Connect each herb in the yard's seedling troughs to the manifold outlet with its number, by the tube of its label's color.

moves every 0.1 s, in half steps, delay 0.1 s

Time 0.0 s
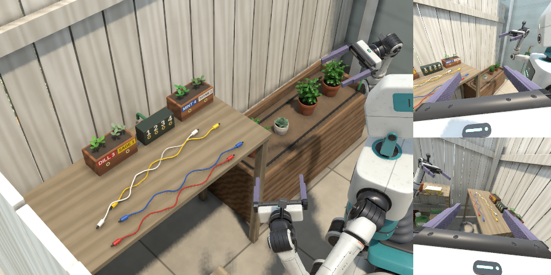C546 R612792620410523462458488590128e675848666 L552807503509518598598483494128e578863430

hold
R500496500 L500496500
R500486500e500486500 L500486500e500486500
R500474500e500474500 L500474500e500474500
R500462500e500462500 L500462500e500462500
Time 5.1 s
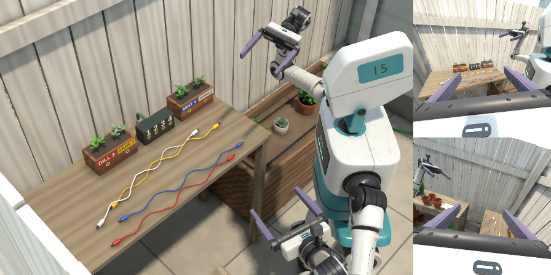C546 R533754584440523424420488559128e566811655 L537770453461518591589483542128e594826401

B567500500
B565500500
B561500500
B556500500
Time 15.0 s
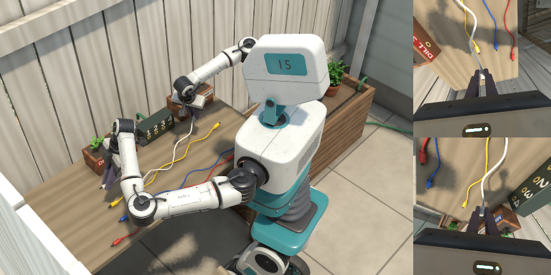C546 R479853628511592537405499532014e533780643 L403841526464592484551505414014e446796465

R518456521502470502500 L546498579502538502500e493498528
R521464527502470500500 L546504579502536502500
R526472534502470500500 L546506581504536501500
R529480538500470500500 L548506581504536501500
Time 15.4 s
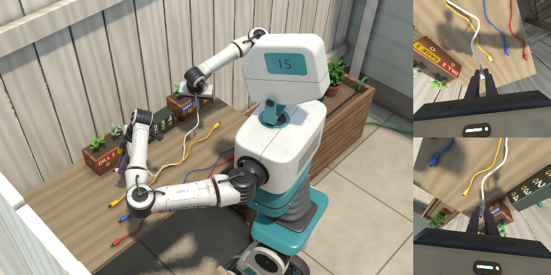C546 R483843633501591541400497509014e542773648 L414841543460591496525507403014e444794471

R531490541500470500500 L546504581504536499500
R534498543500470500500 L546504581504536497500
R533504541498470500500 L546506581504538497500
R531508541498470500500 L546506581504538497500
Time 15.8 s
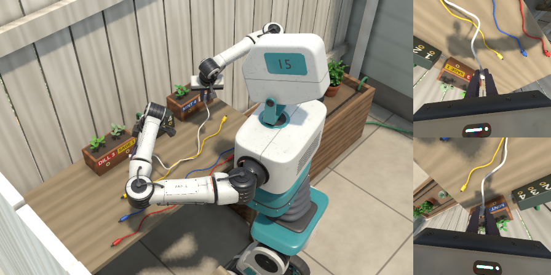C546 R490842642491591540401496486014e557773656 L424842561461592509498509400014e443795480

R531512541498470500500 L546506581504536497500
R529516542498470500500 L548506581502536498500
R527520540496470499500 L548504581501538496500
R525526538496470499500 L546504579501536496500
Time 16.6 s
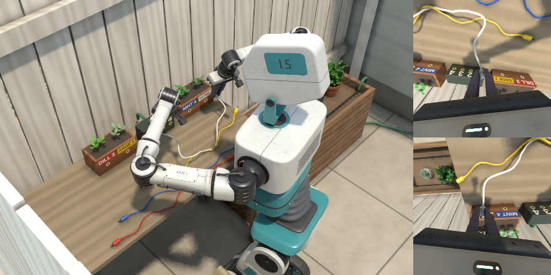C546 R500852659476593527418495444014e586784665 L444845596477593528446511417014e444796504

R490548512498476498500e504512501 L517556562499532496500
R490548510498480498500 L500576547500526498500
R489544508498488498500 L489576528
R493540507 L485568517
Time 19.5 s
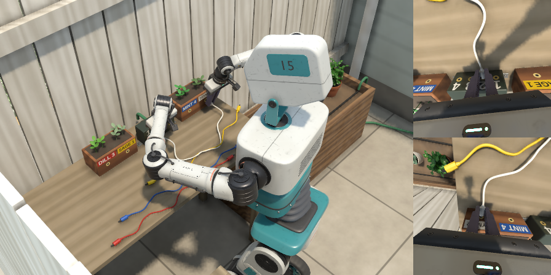C546 R494869666475595520429496430014e582791666 L441869615485594530429511430014e450808520

R457496546510500512500 L462494537
R455496546
R459496544 L471496529
R471494531506500509500 L479496520509500505500
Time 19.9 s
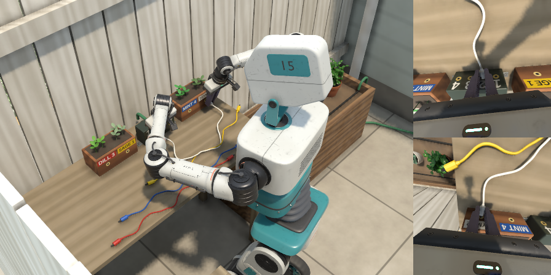C546 R494870666475595520429496429015e582791666 L440869616484594530429510430014e451807522

R485494517503500506500 L491498508504500501500
R492494510503500504500 L498498500502500500500
R497496505503500504500 L503498495
R497496505 L503498495
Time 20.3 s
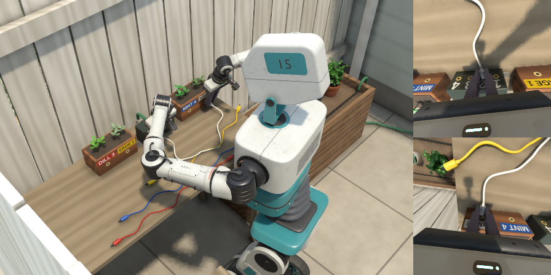C546 R493870666475595519429495429014e583791666 L440869616485594530429511430014e450807520

hold
hold
R502496500
R509496492e506490499
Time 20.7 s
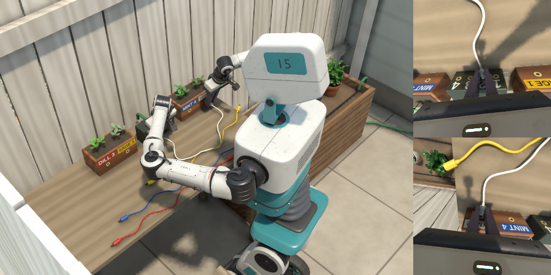C546 R493870666474595519429495429014e584791666 L440869616484594531429511430014e449807519

R516498485e512494500
R517498483e512500500
R516500485
R512498488
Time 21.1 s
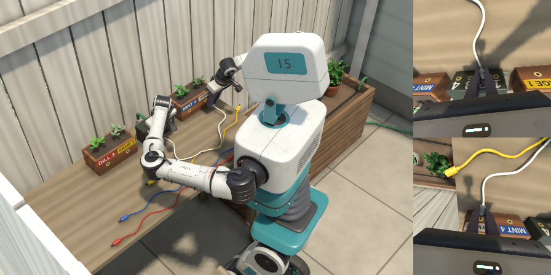C546 R496869664473594520429495429014e586790666 L440869616484594531429511430014e450807519

hold
hold
hold
hold
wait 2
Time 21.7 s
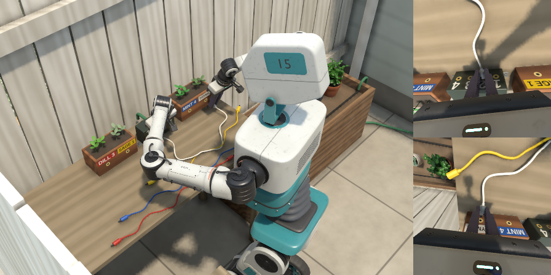C546 R497869663473594520429495429014e587790666 L440869616484594531429511430014e450807519

hold
R500500498495500497500
R498500500492500491500
R496502503490500488500
R496502503488498488500
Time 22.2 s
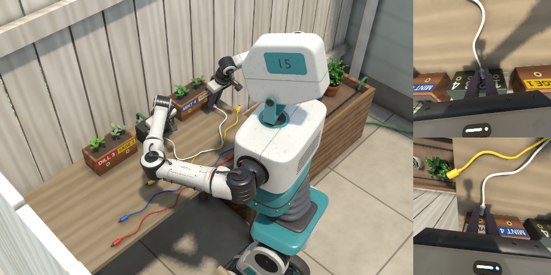C546 R497870663477596516429495430014e585790666 L440869616484594531429511430014e450807519

R498502502490498490500
R498500500493500493500
hold
hold
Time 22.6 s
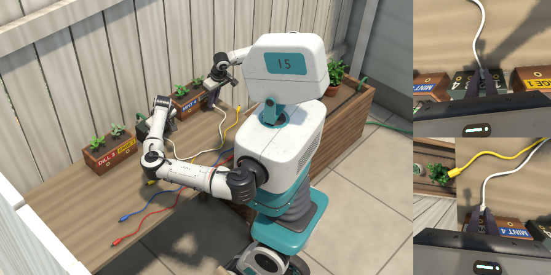C546 R496870664484598509429495430014e581790666 L440869615484594531429511430014e450807519

hold
R497500505498500498500
R492500512495500495500
R490498512
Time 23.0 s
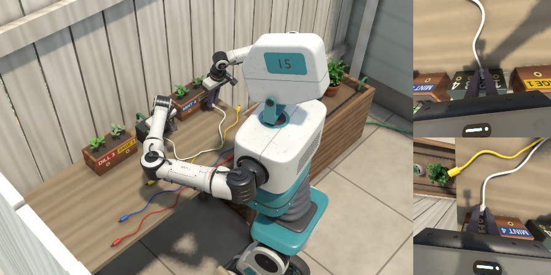C546 R496870664484598508429495430014e580790666 L440869615484594531429511430014e450807519

R492498510
R491498508
R491498508
R490498512502500502500
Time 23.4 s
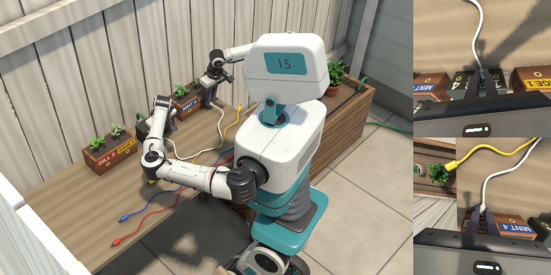C546 R493870666486599507429495430014e577790665 L440869615484594531429511430014e450807519

R487498517503500504500
R486498515
R488500514
hold
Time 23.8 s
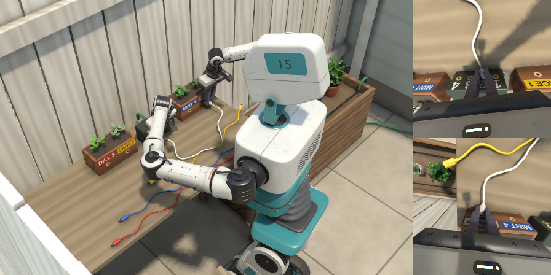C546 R492870667487599506429495430014e576790665 L440869615484594532429511430014e450808519

hold
hold
R483498519507502507500
R474498527
R471496531508500509500
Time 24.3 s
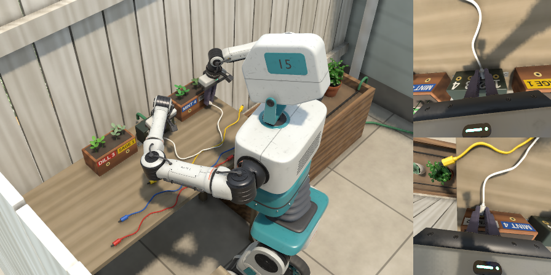C546 R492870667486599507429495430014e575790665 L440869615484593532429511430014e450808519

R467496534510500510500
R467496534
R466496536
L505498493
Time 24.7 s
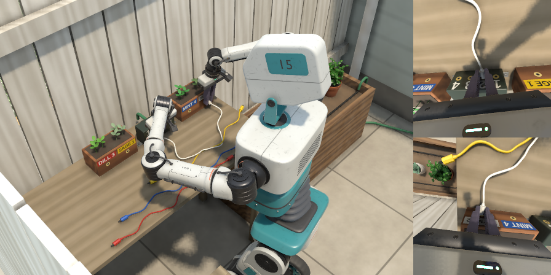C546 R492870668487599507429495430014e574790665 L440869615484593532429512430014e450808519

R467498534
R478498524508500509500
R488500512505500507500
R497502505503500506500 L505498495
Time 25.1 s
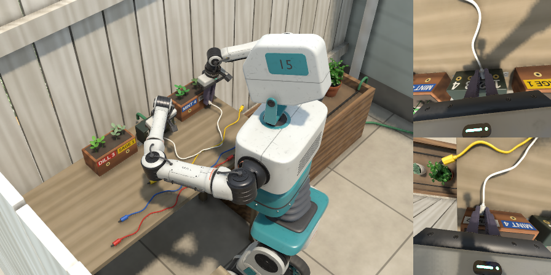C546 R492870668488599506429496430014e574790665 L440869615484593532429512431014e450808519

R500502500503500504500
R502502498
hold
hold
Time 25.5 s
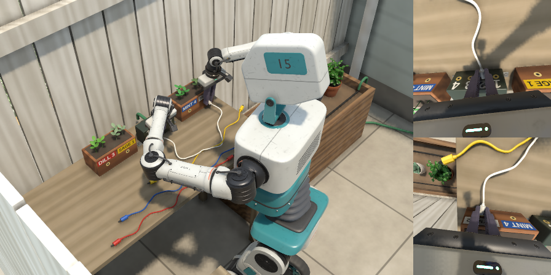C546 R492870668487599507429495430014e575790665 L440869615484594532429511430014e449808519

R502502498500500500512
hold
hold
hold
hold
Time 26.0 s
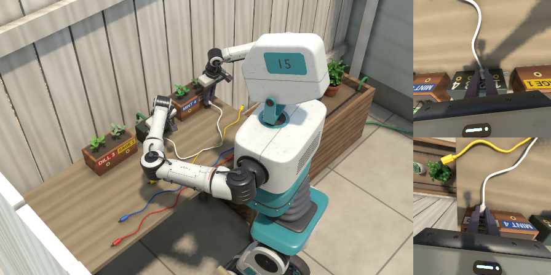C546 R492870668487599507429496430024e575790665 L440869615484594532429511430014e450807519

hold
R500498500500500502500
R500498500503500504500
R502500498507500507500e516492501
R504500497510502510500
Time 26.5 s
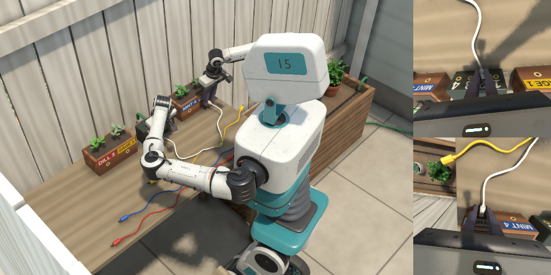C546 R492870668485599508429495430026e576791665 L440869615484594531429511430014e450807519

R505500495513502514500
R503500495513500514500
R504500497510500510500
R505500495505500507500
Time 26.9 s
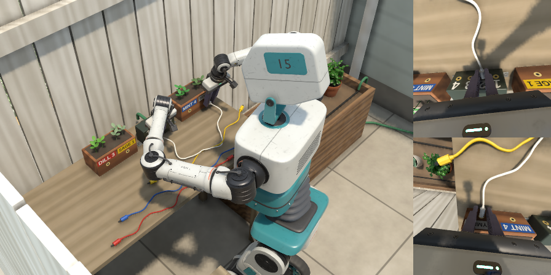C546 R493871667476596517429495430026e582790666 L440869615484594531429511430014e450807519

R505502493503500504500
R503502495
hold
hold
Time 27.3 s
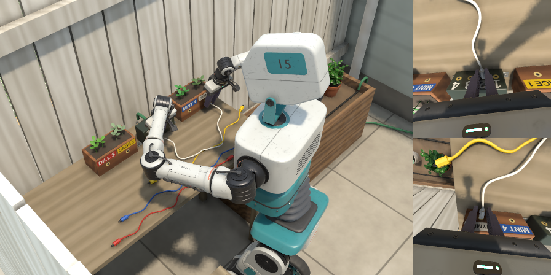C546 R493871666473594519429494430026e584791666 L440869615484594531429511430014e450807519

R502498498500500500474
hold
R500498500
hold
hold
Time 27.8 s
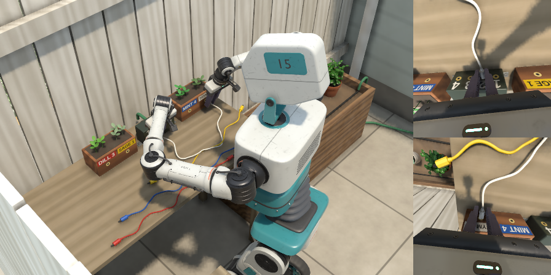C546 R494871666473594519429494430015e584791666 L440869615484594531429511430014e450807519

hold
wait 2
R488496512505502503500
R476494524507502505500
R471494531509500507500
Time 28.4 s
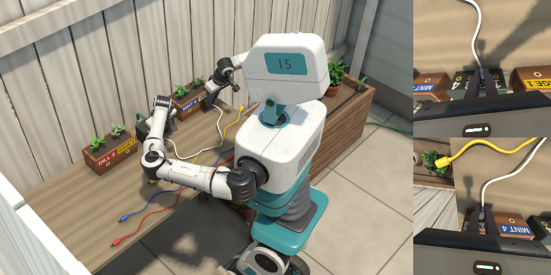C546 R494871666474594520429495430014e583791666 L440869615484594532429511430014e450808519

R468494536510500508500
R466494536 L505498495
R464494537
hold
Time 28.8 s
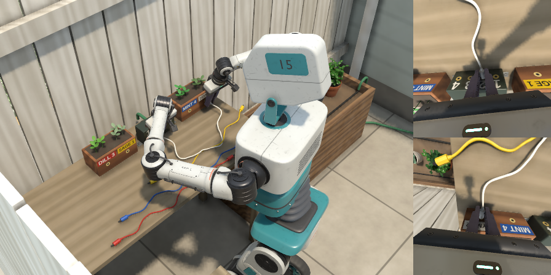C546 R493871667475595520429496430015e582791666 L440869615484593532429511430014e450808519

R469492532
R479494522506500509500 L505498493
R490496510503500506500
R498496502501502504500 L505498495
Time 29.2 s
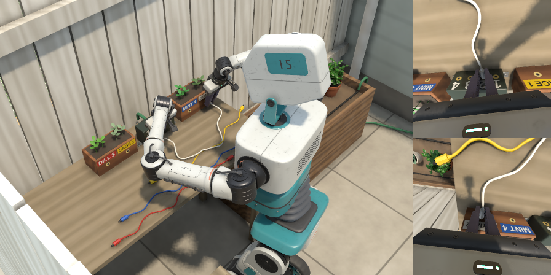C546 R493871667475595520429496430014e582791666 L440869615484593532429511431014e450808519

R504496497
R503496495
hold
hold
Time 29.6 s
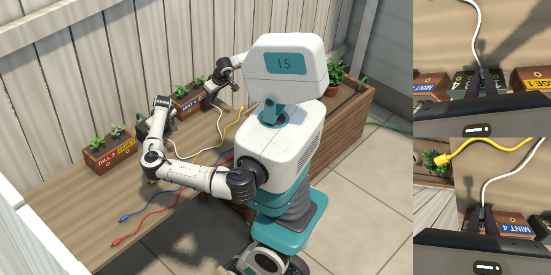C546 R493871667474594520429495430014e583791666 L440869615484594531429511430014e449807519

R503496495500500500512 L503498495498500498512
hold
hold
L503498495
hold
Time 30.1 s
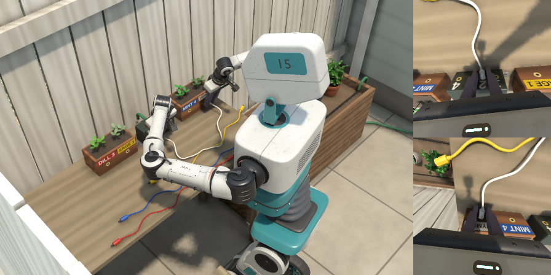C546 R493871667474595520429495430026e583791666 L440869615485594531429511430026e450807519

L500502500
R502496500 L502492498
R504488497 L503478495
R505480495502502500500 L505466491500492500500
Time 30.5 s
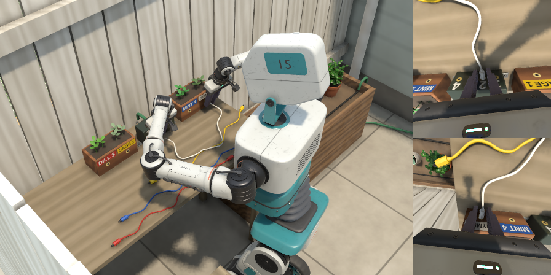C546 R493870666474594520428495430026e584791666 L441869615485594531429511430026e449807519

R505474495502508502500 L504460485500480502500
R508470497502516502500 L503460479501472504500
R511470496504522501500 L504462475501466506500
R515470495507524503500e500484498 L505468469501464506500
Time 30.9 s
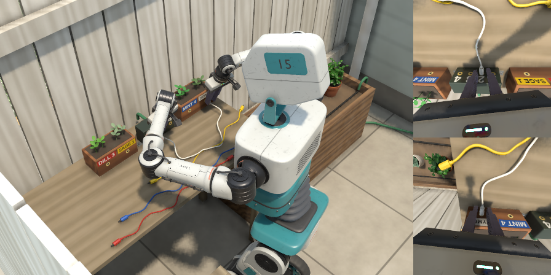C546 R495865665474594523424495435026e585789666 L442860612480594529438511422026e448803517

R519472495507524503500e502482498 L504474465501464504500
R523472494504526501500 L501480461499464504500
R525476494504526499500 L501484457497464505500
R528480495504526499506 L501488457497464505506
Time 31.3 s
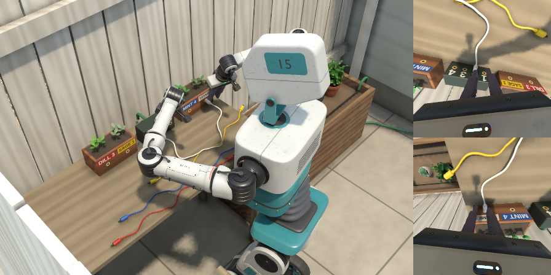C546 R499859664478592531414496450026e585786665 L442854604469592522461509408026e448799516

R530482495506526501500 L500492455497464505500
R532484495506526499500 L500496455497464505500
R534488496504526499500 L500498455496464503500
R534492496502526500500 L500498455496464503500
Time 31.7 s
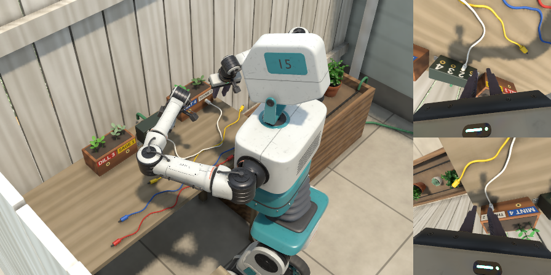C546 R505854663484591539405498468032e585784665 L443852594461591511487506401026e447797515

R536494496502526498500e502496500 L500498453494464503500e500486500
R538494496502526498500e500494498 L500498453494464501500e500474500
R536496496502526498500e502494500 L500498455496462499500e500468498
R536498496500526498500 L500498455496462499500e502468498
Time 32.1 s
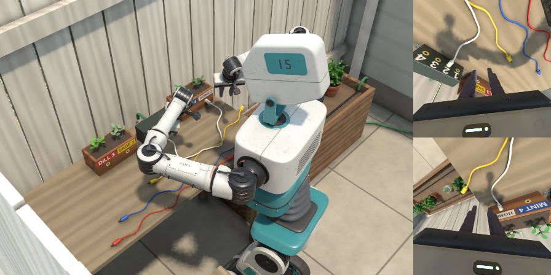C546 R513853662493590543401498487032e585783665 L443852584458591497514503401032e447795515

R536498498500526498500 L500498453496464501500e501468496
R536498498500526498500 L500498453498464498500e498474488
R536500496500526500500 L502498453498464498500e498474486
R536506496498526500500 L500500453498464498500e500472488
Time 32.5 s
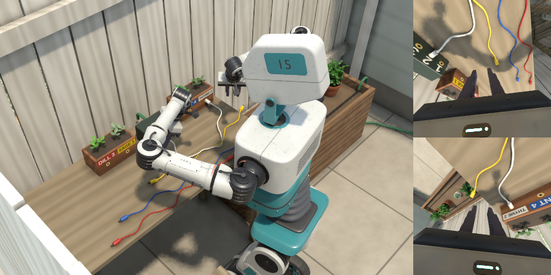C546 R520852662501590543400499504032e587783665 L443851576460590485538501408032e447788513

R534510496498526498500 L500502455498464498500e499474484
R530514497498524498500 L501504457500464498500e499476482
R520516499498520500500 L501510457499464496500e499478482
R514518498498516500500 L501516461499466496500e500482486
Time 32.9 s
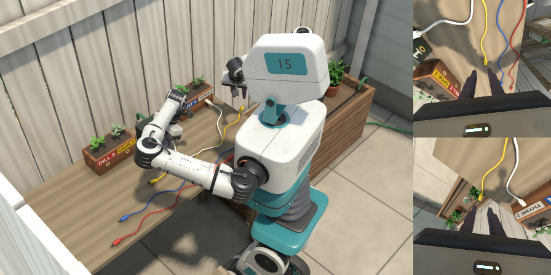C546 R528854661511591541403500526032e588784665 L443852564468591473565500424032e447782510

R506516499498512500500 L500520474500472498500e500486490
R502514500500508500500 L499522484500478500500e502490498
R500514500500504500500 L501524492500486500500e500500502
R500512500500502500500 L502520498500492500500
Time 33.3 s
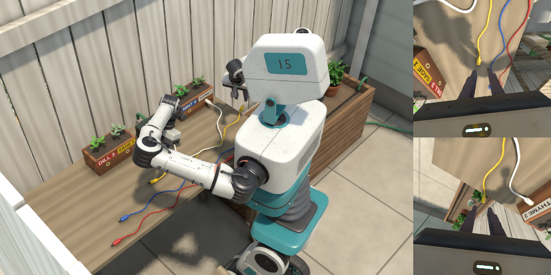C546 R530858660514591539406500535032e588785665 L443856558476591467580499440032e447779508

R500508500 L500514498
R500504500 L500508500
hold
hold
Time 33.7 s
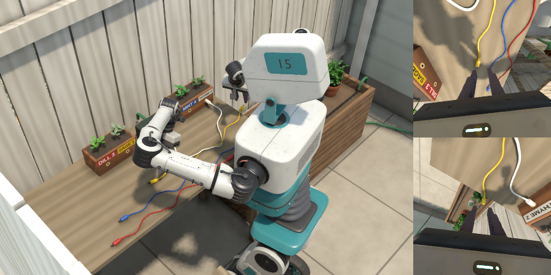C546 R530860660515591539407500536032e588786665 L443859558477591466582499443032e447780508

L500500500
hold
hold
hold
R500500502
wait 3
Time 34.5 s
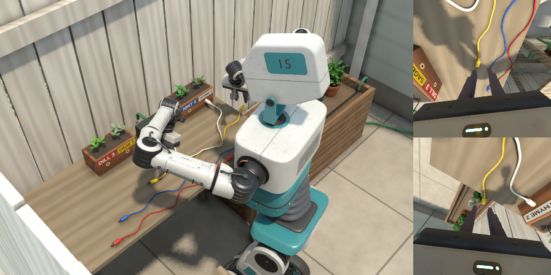C546 R530860661514591539407500536032e588786665 L443859558477591466582499442032e447780508

R498510502498500500496 L498506500502504498500
R499520504496500501500 L496514501504510497500
R501532508492500503500 L492524499506518497500
R502542510490500504500 L490532500506524497500
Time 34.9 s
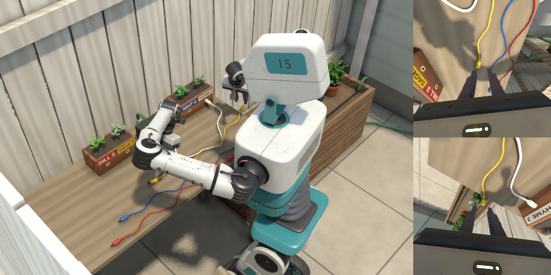C546 R530862661514592537407500536032e588787666 L442861558477592469579499438032e446781507

R500546510490500504500 L490534500505526495500
R500544510492500503500 L490534500507526495500
R502540510 L491532497505522495500
R501534508498500500500 L493530497504516497500
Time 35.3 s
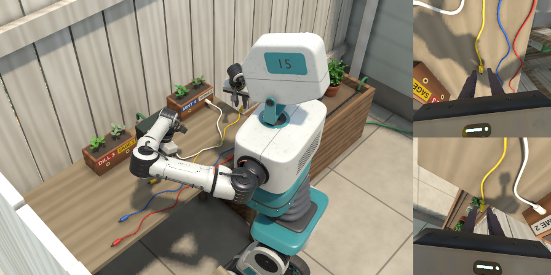C546 R530872664512594531407500536028e591791666 L440869557475594478565500424032e445784502

R501528506 L491532497504510497500
R501522504 L491534497502504500500
R502518502 L495528497
R502514502 L498518498
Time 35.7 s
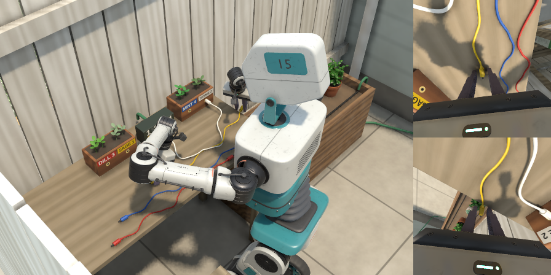C546 R530877665512595530407500536028e591793666 L439876557474595481561500420032e444788499

R502516502
L498504502
R502516502498500498472 L498502502500500500468
hold
